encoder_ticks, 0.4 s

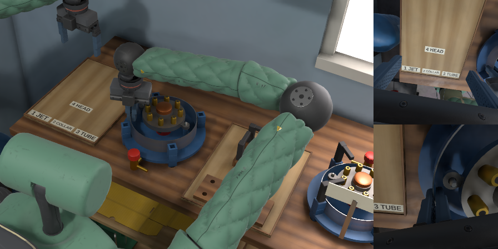R joints 123 17 -100 113 -61 78 -110, 560 130 71, 0 0 -100, 34 -94 0, 3. L joints 133 60 -100 112 120 -106 52, 606 329 222, 0 0 -100, -5 -100 0, 110. Torso joints 329. Camera -453 -546 1188, 65 32 -69, 47 -88 4
3452,2244,905,3329,1358,2941,793,3,3557,2734,906,3327,3409,841,2635,110,329

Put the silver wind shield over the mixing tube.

3447,2240,901,3332,1350,2938,797,0,3557,2734,906,3328,3409,841,2635,110,329
